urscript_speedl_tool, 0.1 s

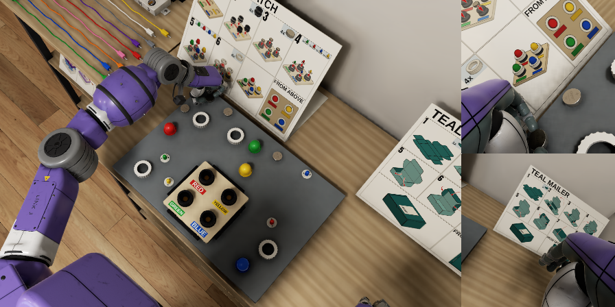R 180 719 17, 0 100 0, 77 0 63, 96, tips 15 -12 123, 21 106 124, 4 106 125, -13 107 122. L -61 965 611, 0 100 0, -89 0 -46, 12, tips 17 -26 107, 18 -63 108, 6 -44 74, -10 -40 66. Base. Camera 987, 0 91 42, 100 0 0

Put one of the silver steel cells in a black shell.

speedl(in_tool([0.000, 0.000, 0.000, 0.00, 0.00, 0.00]), a=5) # right
rq_move(0) # right
set_thumb([0.000, 0.000, 0.000]) # right
set_index([0.000, 0.000, 0.000]) # right
set_middle([0.000, 0.000, 0.000]) # right
set_ring([0.000, 0.000, 0.000]) # right
speedl(in_tool([0.005, 0.004, -0.006, 0.00, 0.00, 0.00]), a=5) # left
rq_move(236) # left
set_thumb([0.000, 0.000, 0.000]) # left
set_index([0.000, 0.010, -0.006]) # left
set_middle([0.000, 0.000, -0.010]) # left
set_ring([0.000, 0.005, -0.010]) # left
set_base([0.000, 0.000, 0.00])
